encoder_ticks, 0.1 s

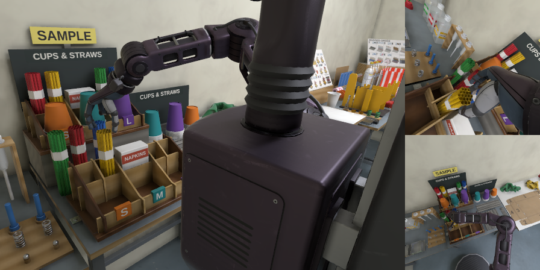R joints 125 35 -119 105 88 -47 49, 533 -55 198, 0 2 -100, 91 42 1, 53, tips 13 7 105, 20 72 106, 6 72 105, -8 33 53, -18 33 48. Torso joints 569. Base. Camera -65 258 452, 59 -71 -39, -75 -66 5
3469,2443,689,3245,3049,1510,2607,53,13,7,105,20,72,106,6,72,105,-8,33,53,-18,33,48,569,0,0,2048

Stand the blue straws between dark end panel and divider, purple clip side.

3458,2434,708,3167,3103,1491,2517,53,13,7,105,20,72,106,6,72,105,-8,33,54,-18,33,48,569,0,0,2048
